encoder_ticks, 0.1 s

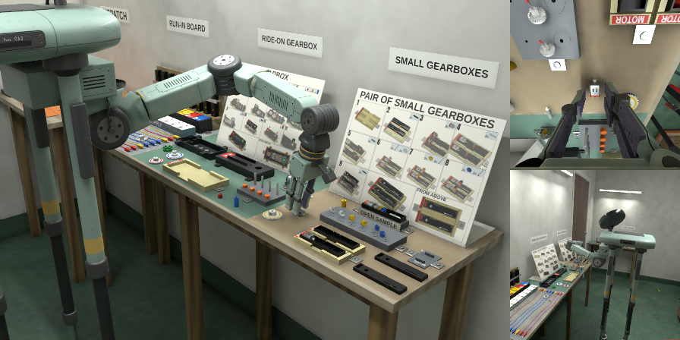R joints 8 106 100 91 72 94 -4, 564 -380 33, 0 24 -97, -100 2 1, 31. Torso joints 609. Base. Camera -325 -1261 628, 60 71 -37, 76 -65 -1
2136,3258,3184,3079,2868,3120,2000,31,609,0,0,2048

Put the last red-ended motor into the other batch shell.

2126,3260,3157,3084,2873,3126,2115,36,609,0,0,2048
